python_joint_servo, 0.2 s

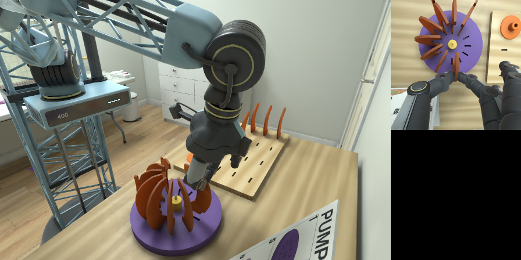R joints 31 58 58 78 -39 82 -70, 783 14 158, -26 6 -96, -11 99 9, 0, tips 0 -13 175, 30 97 176, 0 10 177, -30 94 177. Torso joints 506. Camera 1031 -283 475, -60 66 -46, 74 67 -1
arm.servo_j([0.547, 1.018, 1.014, 1.354, -0.689, 1.437, -1.217])
arm.gripper.move(0.000)
arm.move_thumb(0.000, -0.013, 0.175)
arm.move_index(0.030, 0.097, 0.176)
arm.move_middle(0.000, 0.010, 0.177)
arm.move_ring(-0.030, 0.094, 0.177)
torso.move(0.506)

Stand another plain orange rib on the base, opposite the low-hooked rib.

arm.servo_j([0.544, 1.024, 1.005, 1.357, -0.698, 1.431, -1.223])
arm.move_thumb(0.000, 0.001, 0.169)
arm.move_middle(0.000, -0.012, 0.167)
arm.move_ring(-0.030, 0.095, 0.176)
